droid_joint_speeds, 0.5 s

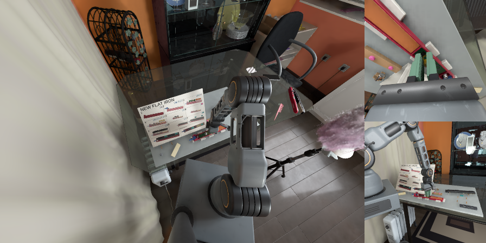R joints -10 50 114 0 16 -84, 447 66 52, 0 0 -100, -100 -7 0, 10. Torso joints 565. Base. Head 12 58. Camera 7 181 828, 52 11 -85, 21 -98 0

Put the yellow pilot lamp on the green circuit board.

[-0.01, 0.04, -0.02, 0.00, -0.03, 0.01, 1.00, 0.000, 0.000, 0.000, 0.000, 0.00, 0.00]
